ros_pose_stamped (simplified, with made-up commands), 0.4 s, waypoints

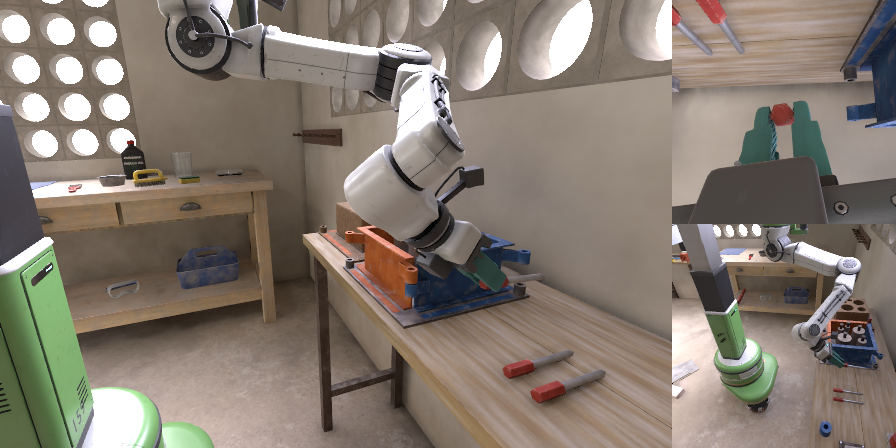R 671 -394 121, 76 -6 -65, -3 99 -13, 17. Base. Camera 304 -742 335, 34 90 -27, 93 -36 -3
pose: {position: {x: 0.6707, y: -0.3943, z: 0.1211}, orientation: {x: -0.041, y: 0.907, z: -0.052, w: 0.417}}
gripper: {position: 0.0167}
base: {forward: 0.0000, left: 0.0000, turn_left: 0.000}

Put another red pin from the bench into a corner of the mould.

pose: {position: {x: 0.7075, y: -0.3182, z: 0.1992}, orientation: {x: -0.210, y: 0.915, z: -0.183, w: 0.292}}
gripper: {position: 0.0000}
base: {forward: 0.0003, left: -0.0007, turn_left: 0.000}
